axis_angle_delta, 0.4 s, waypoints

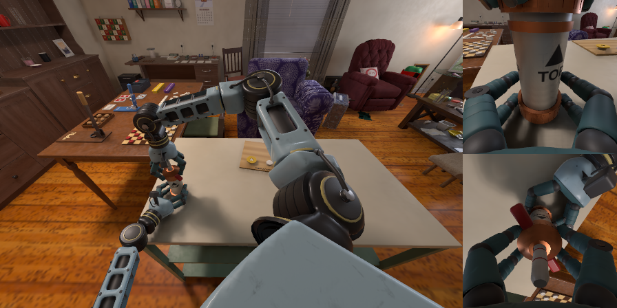R 507 -239 136, 0 0 -100, 50 87 0, 45, tips 19 -31 130, 19 31 131, -19 30 131, -19 -31 131. L 506 -237 33, 32 -93 -17, -95 -32 0, 53, tips 19 35 131, 19 -34 131, -19 -36 131, -19 36 131. Base. Head -53 42. Camera 102 -68 571, 44 -59 -68, -80 -60 0

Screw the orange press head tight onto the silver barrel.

right position: 0.1 0.0 -0.2; rotation: 0.01 0.02 -1.00 7.9; gripper: 5.2; thumb: 0.0 -0.3 0.0; index: 0.0 0.4 0.0; middle: 0.0 0.4 0.0; ring: 0.0 -0.3 0.0
left position: 0.0 0.0 0.0; rotation: 0.18 0.07 0.98 0.1; gripper: 5.4; thumb: 0.0 0.0 0.0; index: 0.0 -0.1 0.0; middle: 0.0 4.0 -1.3; ring: 0.0 -4.1 -1.3
base: 0.0 0.0 0.0
